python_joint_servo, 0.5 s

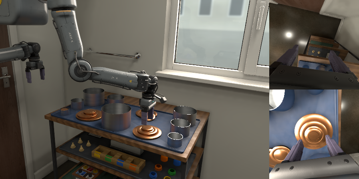R joints 0 8 45 77 -35 -81 -100, 328 -531 83, 0 0 -100, -100 1 0, 69. L joints -20 -4 8 119 -5 -98 -93, 311 275 189, 0 0 -100, 100 0 0, 94. Torso joints 702. Base. Camera -662 -940 576, 86 43 -29, 45 -89 3
right.servo_j([0.001, 0.140, 0.781, 1.337, -0.604, -1.409, -1.752])
right.gripper.move(0.069)
left.servo_j([-0.353, -0.063, 0.133, 2.074, -0.091, -1.718, -1.627])
left.gripper.move(0.094)
torso.move(0.702)
base.move(0.000, 0.000, 0.000)

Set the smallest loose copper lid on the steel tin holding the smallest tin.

right.servo_j([0.000, 0.184, 0.703, 1.201, -0.501, -1.290, -1.791])
left.servo_j([-0.353, -0.063, 0.133, 2.074, -0.091, -1.719, -1.627])
